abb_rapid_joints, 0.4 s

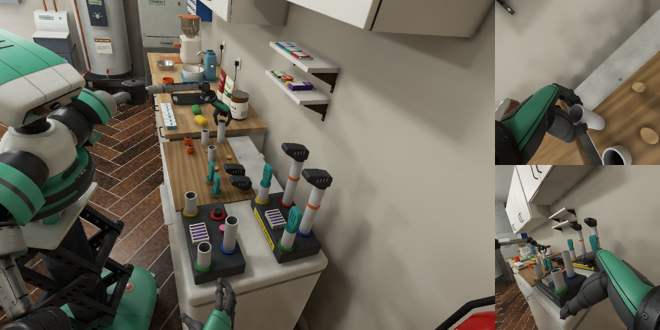R joints 47 42 -19 50 128 -95 -38, 516 -285 178, -35 82 -45, 71 55 45, 96, tips 15 -12 123, 21 106 124, 4 106 125, -13 107 122, -28 104 102. L joints 61 80 -55 51 99 -54 -25, 476 700 129, -1 0 -100, -98 -19 1, 32, tips 15 -23 124, 24 -71 126, 6 -70 125, -10 -41 60, -21 -40 54. Torso joints 296. Base. Camera 551 -626 857, 6 80 -60, 99 2 12
T_ROB_R: MoveAbsJ [47.2,41.6,-19.2,50.1,128.1,-95.4,-38.1], vmax, fine, tool0;
T_ROB_R: g_MoveTo 96.0;
T_ROB_R: Set_thumb [15.0,-12.1,123.1];
T_ROB_R: Set_index [21.1,105.7,124.2];
T_ROB_R: Set_middle [4.0,106.3,125.3];
T_ROB_R: Set_ring [-12.5,106.7,121.6];
T_ROB_R: Set_little [-28.1,104.4,102.2];
T_ROB_L: MoveAbsJ [60.9,79.6,-54.9,50.8,98.7,-54.0,-24.6], vmax, fine, tool0;
T_ROB_L: g_MoveTo 32.3;
T_ROB_L: Set_thumb [15.1,-23.1,124.1];
T_ROB_L: Set_index [24.4,-70.7,125.7];
T_ROB_L: Set_middle [5.8,-70.1,125.1];
T_ROB_L: Set_ring [-10.1,-40.8,60.0];
T_ROB_L: Set_little [-21.5,-39.9,54.5];
Set_torso [295.9];
Set_base [0.0,0.0,0.0];

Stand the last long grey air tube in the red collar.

T_ROB_R: MoveAbsJ [47.2,41.6,-19.2,50.0,128.1,-95.4,-38.2], vmax, fine, tool0;
T_ROB_R: Set_thumb [14.9,-12.0,123.1];
T_ROB_L: MoveAbsJ [66.8,83.3,-51.3,60.3,93.0,-63.3,-19.8], vmax, fine, tool0;
T_ROB_L: g_MoveTo 18.8;
T_ROB_L: Set_thumb [16.3,-28.8,123.3];
T_ROB_L: Set_index [22.7,-65.5,124.7];
T_ROB_L: Set_middle [6.1,-66.7,124.4];
T_ROB_L: Set_ring [-10.1,-41.8,57.0];
T_ROB_L: Set_little [-21.6,-41.2,51.8];
Set_base [0.1,0.0,0.0];
